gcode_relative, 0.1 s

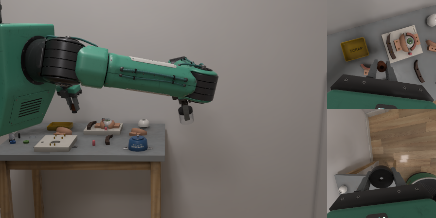R 706 -346 960, 28 -4 -96, -83 -50 -22, 58. L 705 222 928, 35 -1 -94, -3 -100 0, 23. Base. Camera -809 -978 1355, 88 43 -22, 44 -90 0

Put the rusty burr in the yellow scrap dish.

T1 G91 G1 X0.0 Y0.3 Z0.1 A0.0 B0.0 C0.0 S48.2
T2 G91 G1 X3.8 Y22.8 Z-0.6 A-0.1 B0.1 C1.5 S0.4
